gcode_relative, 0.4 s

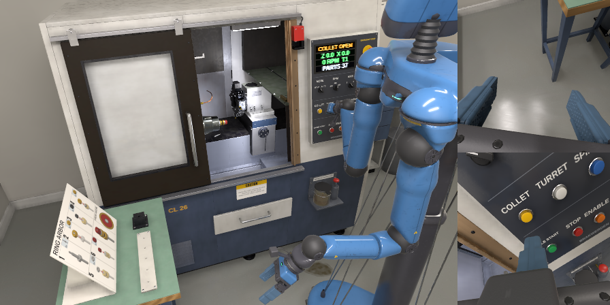R 123 -685 308, 20 -84 -50, -96 -6 -28, 0. L 495 325 126, 68 15 -72, -1 -98 -21, 94. Base. Camera 517 1015 1068, 9 -85 -52, -100 -8 -5

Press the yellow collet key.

T1 G91 G1 X2.1 Y-10.0 Z-8.3
